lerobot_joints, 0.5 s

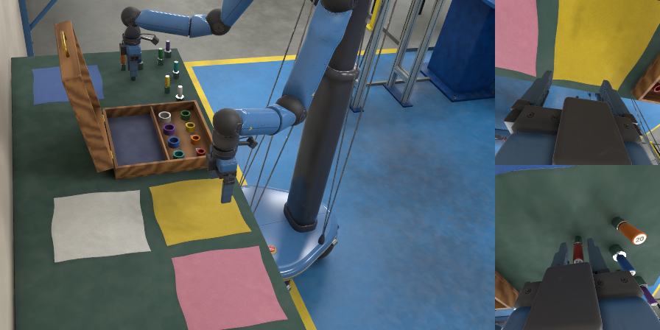R joints 18 25 70 0 -95 -18, 559 -372 44, 0 0 -100, 0 -100 0, 38. L joints 30 17 98 0 -115 -30, 466 435 132, 0 0 -100, 0 -100 0, 94. Torso joints 780. Base. Camera 893 1482 1162, -33 -69 -64, -93 34 11
{"right_j1.pos": 18.1, "right_j2.pos": 24.5, "right_j3.pos": 70.1, "right_j4.pos": 0.0, "right_j5.pos": -94.6, "right_j6.pos": -17.9, "right_grip.pos": 40, "left_j1.pos": 29.6, "left_j2.pos": 16.8, "left_j3.pos": 97.7, "left_j4.pos": 0.0, "left_j5.pos": -114.5, "left_j6.pos": -29.6, "left_grip.pos": 100, "t1.pos": 779.6, "forward.pos": 0.0, "left.pos": 0.0, "turn_left.pos": 0.0}

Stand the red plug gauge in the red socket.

{"right_j1.pos": 18.1, "right_j2.pos": 24.5, "right_j3.pos": 70.1, "right_j4.pos": 0.0, "right_j5.pos": -94.6, "right_j6.pos": -17.9, "right_grip.pos": 30, "left_j1.pos": 29.6, "left_j2.pos": 16.8, "left_j3.pos": 97.7, "left_j4.pos": 0.0, "left_j5.pos": -114.5, "left_j6.pos": -29.6, "left_grip.pos": 100, "t1.pos": 779.6, "forward.pos": 0.0, "left.pos": 0.2, "turn_left.pos": 0.0}
